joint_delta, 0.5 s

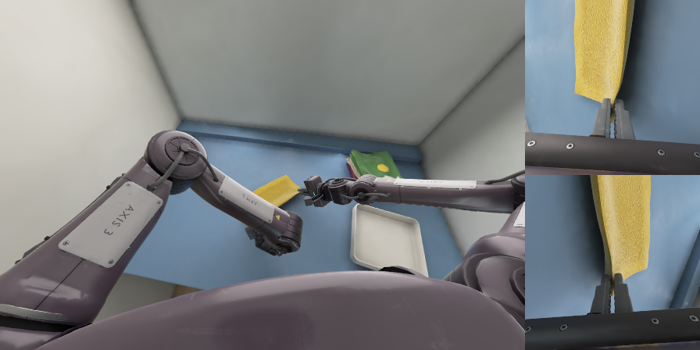R joints 72 70 -116 109 -9 -16 -5, 486 -241 44, 54 32 -78, 71 31 63, 5. L joints 86 -20 -131 95 -81 -35 -33, 389 -19 44, 60 18 -78, -72 -31 -62, 5. Torso joints 786. Base. Camera 128 -15 688, 59 -9 -81, -16 -99 0

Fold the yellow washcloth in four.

R477507487497536503478501 L450495504475474467506501 B500500500
